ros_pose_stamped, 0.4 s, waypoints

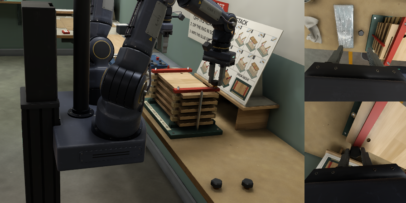R 475 -2 195, 0 0 -100, -53 85 0, 30. L 400 392 227, 0 0 -100, 0 -100 0, 66. Base. Camera -210 -1165 606, 33 87 -36, 94 -32 8
right_pose: {position: {x: 0.4754, y: -0.0017, z: 0.1952}, orientation: {x: -0.275, y: 0.962, z: -0.001, w: 0.001}}
right_gripper: {position: 0.0296}
left_pose: {position: {x: 0.3999, y: 0.3920, z: 0.2270}, orientation: {x: 1.000, y: 0.000, z: 0.000, w: 0.000}}
left_gripper: {position: 0.0660}
base: {forward: 0.0000, left: 0.0000, turn_left: 0.000}

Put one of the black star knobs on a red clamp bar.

right_pose: {position: {x: 0.4751, y: -0.0014, z: 0.1947}, orientation: {x: -0.261, y: 0.965, z: 0.000, w: 0.001}}
right_gripper: {position: 0.0416}
left_pose: {position: {x: 0.4000, y: 0.3919, z: 0.2270}, orientation: {x: 1.000, y: 0.000, z: 0.000, w: 0.000}}
base: {forward: 0.0001, left: -0.0002, turn_left: 0.000}
